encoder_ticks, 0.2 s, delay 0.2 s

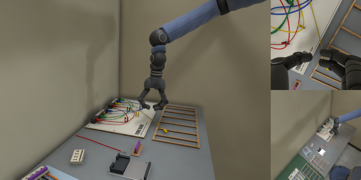R joints 85 81 -114 113 -60 -14 -75, 531 -591 87, 6 -1 -100, -97 -22 -6, 16, tips 0 -20 158, 15 19 160, -15 19 160. Torso joints 865. Base. Camera 538 330 446, 9 -96 -27, -99 -10 4
3016,2973,747,3331,1364,1887,1199,16,0,-20,158,15,19,160,-15,19,160,865,0,0,2048

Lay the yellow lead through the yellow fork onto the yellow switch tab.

3036,2972,698,3422,1355,1855,1000,17,0,-20,158,15,18,160,-15,18,160,863,0,0,2048
